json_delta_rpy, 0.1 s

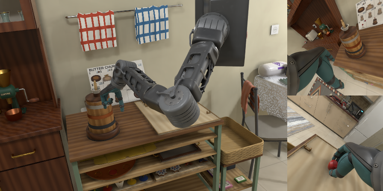R 178 -204 38, 0 0 -100, -60 80 0, 32, tips 15 22 125, 24 69 126, 6 68 125, -10 40 66. L 462 260 269, -1 -1 -100, -99 17 1, 55, tips 15 1 125, 15 -94 126, 6 -44 74, -10 -40 66. Base. Camera -45 1188 749, 33 -86 -38, -94 -32 -8

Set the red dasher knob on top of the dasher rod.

{"right": {"grip": 0.17, "thumb": {"thumb_x": -0.2, "thumb_y": 6.7, "thumb_z": -1.9}, "index": {"index_x": -0.8, "index_y": -4.0, "index_z": -0.8}, "middle": {"middle_x": 1.0, "middle_y": -2.8, "middle_z": -0.8}}}
